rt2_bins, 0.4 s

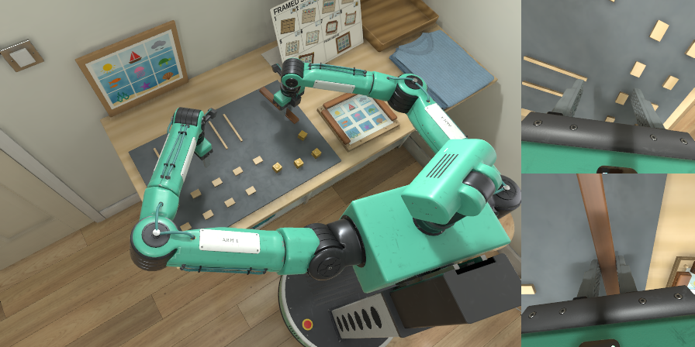R 638 129 79, 1 0 -100, 42 -91 1, 23. L 511 483 129, 0 -1 -100, -89 -45 1, 70. Base. Camera -68 481 1188, 40 -15 -91, -29 -96 3

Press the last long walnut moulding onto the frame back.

0 103 69 130 129 128 187 219 128 128 128 128 128 128 94 128 128 128
